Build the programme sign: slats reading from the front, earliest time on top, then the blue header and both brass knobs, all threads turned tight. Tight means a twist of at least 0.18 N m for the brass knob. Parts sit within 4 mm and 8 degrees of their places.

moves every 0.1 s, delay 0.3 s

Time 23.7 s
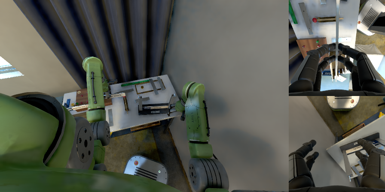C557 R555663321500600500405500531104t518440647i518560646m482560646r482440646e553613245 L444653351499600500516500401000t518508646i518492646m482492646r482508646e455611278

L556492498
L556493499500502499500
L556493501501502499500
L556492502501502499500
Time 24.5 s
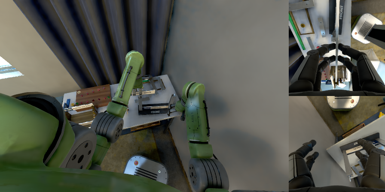C557 R555663321500600500405500531104t518440647i518560646m482560646r482440646e553613245 L493647353499600500510500401000t518508646i518492646m482492646r482508646e468605283

L544518501
L527527501501501499500
L511529500
L501519499
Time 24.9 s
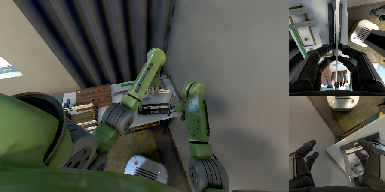C557 R555663321500600500405500531104t518440647i518560646m482560646r482440646e552613244 L516647355499600499507500400000t518508646i518492646m482492646r482508646e478601290

hold
L498500499
hold
L500499500
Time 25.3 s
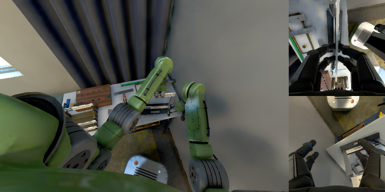C557 R555663320500600500405500531104t518440647i518560646m482560646r482440646e552613244 L524657355500600500507500400000t518508646i518492646m482492646r482508646e481606291

L500499504500500498500
L499499508501500496500
L499499508501500497500
L499500506
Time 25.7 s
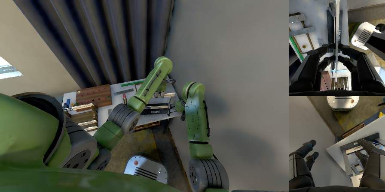C557 R555663321500600500405500531104t518440647i518560646m482560646r482440646e552613245 L524657355500600500507500400000t518508646i518492646m482492646r482508646e481606291

L499502503500500499500
L499505500
L499507499500500499500
L499507499
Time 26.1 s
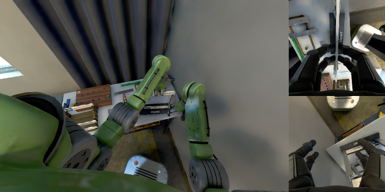C557 R555663321500600500405500531104t518440647i518560646m482560646r482440646e552613244 L524658359504600501507501400000t518508646i518492646m482492646r482508646e481606293

L497505499
L495504498
L497504499500500501500
L500506499500500503500
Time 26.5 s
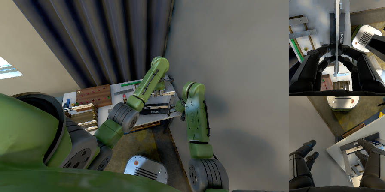C557 R555663321500600500405500531104t518440647i518560646m482560646r482440646e552613244 L524660359505600501507500400000t518508646i518492646m482492646r482508646e480608293

L501508499500500504500
L501508499500500503500
L500505499
L500501499
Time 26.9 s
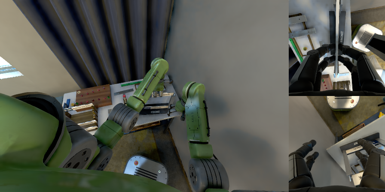C557 R555663321500600500405500531104t518440647i518560646m482560646r482440646e552613244 L523663359503600500507500400000t518508646i518492646m482492646r482508646e481608293

hold
hold
L500517499
L500536499
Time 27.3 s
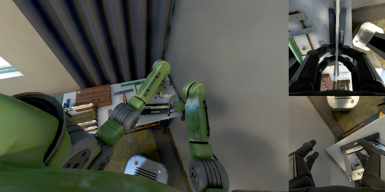C557 R555663321500600500405500531104t518440647i518560646m482560646r482440646e552613244 L523666359500600500507500400000t518508646i518492646m482492646r482508646e482609294

L499548499
L500551500
L500550499501500500500
L499543499
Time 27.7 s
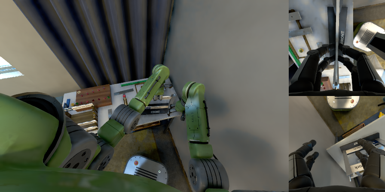C557 R555663321500600500405500531104t518440647i518560646m482560646r482440646e552613245 L524676359500600500507500400000t518508646i518492646m482492646r482508646e482612294

L499531499
L499519499t500489495i500516492m500516492r500484492
L500508499t500496499i500506498m500506498r500494498
Lt500501500i500499500m500499500r500501500
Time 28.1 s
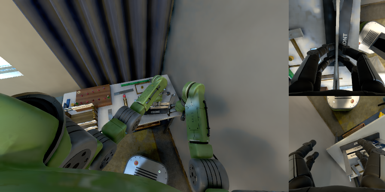C557 R555663321500600500405500531104t518440647i518560646m482560646r482440646e552613244 L523696359500600500507500400000t518508646i518492646m482492646r482508646e482618295

Lt500501500i500499500m500499500r500501500
Lt500502500i500498500m500498500r500502500
Lt500502500i500498500m500498500r500502500
Lt500505500i500495500m500495500r500505500
Lt500505500r500505500
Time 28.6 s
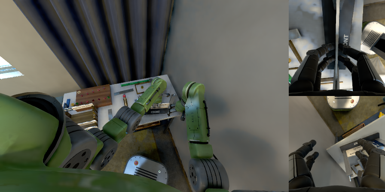C557 R555663321500600500405500531104t518440647i518560646m482560646r482440646e552613245 L524699359500600501507501400004t518509646i518490646m482490646r482510646e483619296

hold
Li500498500m500498500
Lt500501500
hold
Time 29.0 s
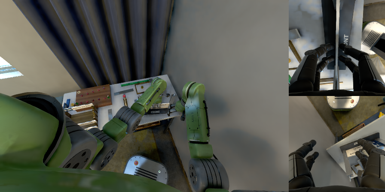C557 R555663321500600500405500531104t518440647i518560646m482560646r482440646e552613244 L524700359500600501507501400012t518514646i518486646m482486646r482513646e483619295

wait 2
L499483500e499499500
L499468505e500495502
L498472523
L496486541501499500500
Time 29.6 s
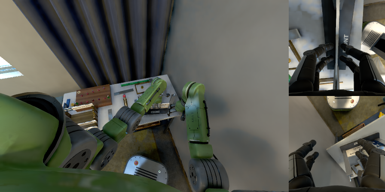C557 R555663321500600500405500531104t518440647i518560646m482560646r482440646e552613244 L523699359500600500507500400016t518516646i518484646m482484646r482516646e483619295

L491497550502498501500
L483503549502498501500
L468503536502498500500
L454500520
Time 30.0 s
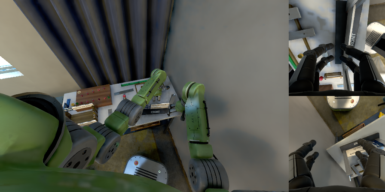C557 R555663321500600500405500531104t518440647i518560646m482560646r482440646e552613245 L522690372500600502508502400016t518516646i518484646m482484646r482516646e484614303

L446498507503499500500
L444497500503498500500
L444498498502498500500
L444498499502499501500
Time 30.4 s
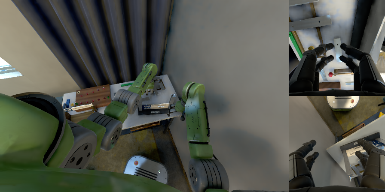C557 R555663320500600500405500531104t518440647i518560646m482560646r482440646e552613243 L507691385500600503510503401016t518516646i518484646m482484646r482516646e481609312

L446499497502499501500
L446499493501498501500e477512485
L448499485501498501500e479515479
L451499476502498501500
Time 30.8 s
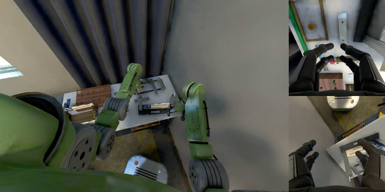C557 R555663321500600500405500531104t518440647i518560646m482560646r482440646e553613245 L483690385500600507512507401016t518516646i518484646m482484646r482516646e470615307

L455500467
L458500462501499501500
L460501461501498501500
L460501462501498501500
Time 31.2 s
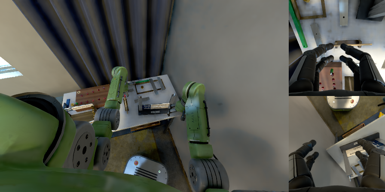C557 R555663320500600500405500531104t518440647i518560646m482560646r482440646e553613244 L461690377499600509515509402016t518516646i518484646m482484646r482516646e460621296

L460501463501499501500
L460501463501499501500
L459501463501498501500
L458501464501498501500
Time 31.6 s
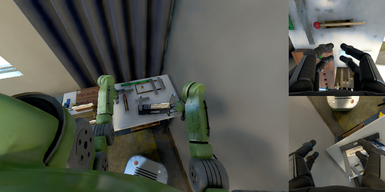C557 R555663321500600500405500531104t518440647i518560646m482560646r482440646e553613245 L443690362499599511517511402016t518516646i518484646m482484646r482516646e455626280

L456501467501498501500
L454501469
L453501470501499501500
L454501468501498501500
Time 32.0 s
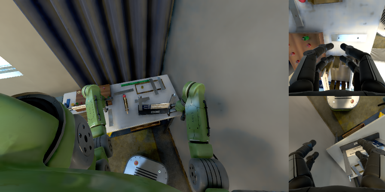C557 R555663321500600500405500531104t518440647i518560646m482560646r482440646e553613245 L425691346498599513519514403016t518516646i518484646m482484646r482516646e454628267

L459501464501498501500
L465502459501498501500
L472507455
L481514455501499501500
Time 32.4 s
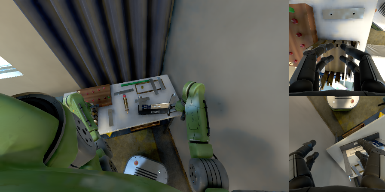C557 R555663321500600500405500531104t518440647i518560646m482560646r482440646e553613245 L405691333498599515521515404016t518516646i518484646m482484646r482516646e454629263

L490522469
L496526486
L498518496
hold
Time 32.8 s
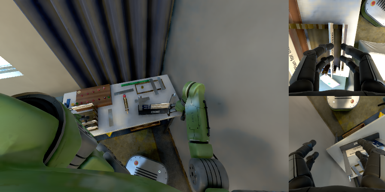C557 R555663321500600500405500531104t518440647i518560646m482560646r482440646e553613245 L394696315497598518523518404016t518516646i518484646m482484646r482516646e457630258

hold
L501499499
L499499498
L491502496
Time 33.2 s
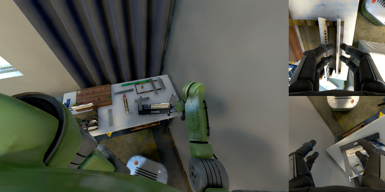C557 R555663321500600500405500531104t518440647i518560646m482560646r482440646e553613245 L393702313496598517523517404016t518516646i518484646m482484646r482516646e457632257

L483506494
L482509495
L485511496500499501500
L491513497
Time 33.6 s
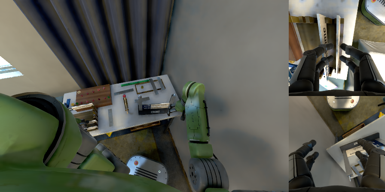C557 R555663321500600500405500531104t518440647i518560646m482560646r482440646e553613245 L390703313496598517523517404016t518516646i518484646m482484646r482516646e456632258

L496513498t500498500i500502500m500502500r500498500
L499508499498500500500t500495500i500505500m500504500r500496500
L500501499496500499500r500496500
L500499499496500499500t500495500i500505500m500504500r500496500
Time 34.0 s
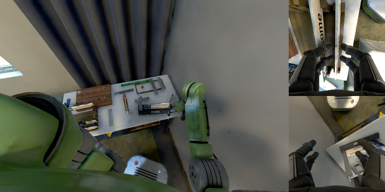C557 R555663321500600500405500531104t518440647i518560646m482560646r482440646e553613245 L385708311496598517524517404016t518516646i518484646m482484646r482516646e453633260

L500499500496500499500t500495500i500505500m500504500r500496500
Li500505500m500504500r500496500
Lt500501500i500501500m500504500r500495500
Lt500499500i500502500m500501500r500499500
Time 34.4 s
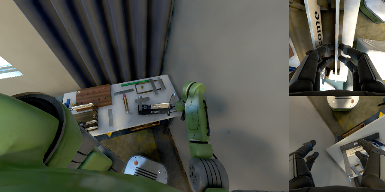C557 R555663321500600500405500531104t518440647i518560646m482560646r482440646e553613245 L385710311497599512524512404005t518510646i518489647m482489646r482511646e450633262

Lt500493497i500510495m500508496r500492496
Lt500486494i500518491m500516492r500484492
Lt500483491i500524487m500522488r500478488
L501497499499500500500
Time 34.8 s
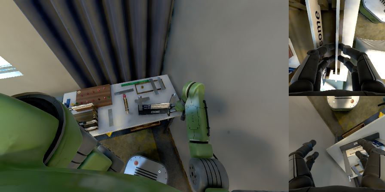C557 R555663321500600500405500531104t518440647i518560646m482560646r482440646e553613245 L385710311497599510524511403004t518510647i518490647m482490647r482510647e449633263

L501483499497500499500e499499502
L502468500495500499500e497496503
L510460503494500499500
L522460508494501498500
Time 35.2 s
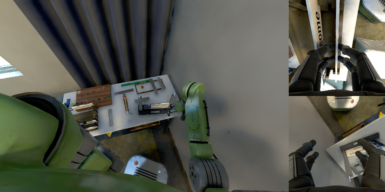C557 R555663321500600500405500531104t518440647i518560646m482560646r482440646e553613245 L385709311498600509524509403000t518507646i518492646m482492646r482508646e449633263

L534469515496501498500
L541478521498502499500
L543484527
L541485531500502499500
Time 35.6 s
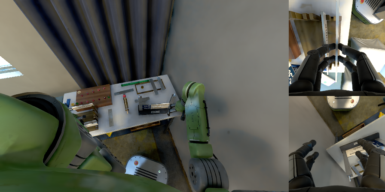C557 R555663321500600500405500531104t518440647i518560646m482560646r482440646e553613245 L391693314499600501523501403000t518507646i518492646m482492646r482508646e450630263

L541486532
L542487531501502499500
L544488527
L546488524501501499500
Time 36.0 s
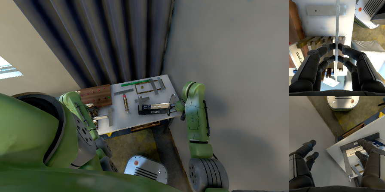C557 R555663321500600500405500531104t518440647i518560646m482560646r482440646e553613245 L409686326499600500520500402000t518507646i518492646m482492646r482508646e453627263

L549488520500502499500
L550488518
L551489515501502499500
L551489512
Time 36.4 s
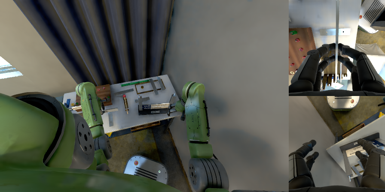C557 R555663321500600500405500531104t518440647i518560646m482560646r482440646e553613245 L428681338499600500518500402000t518507646i518492646m482492646r482508646e455624265

L552489508500502499500e506496505
L552489505e506497505
L553488502500502499500
L553487499
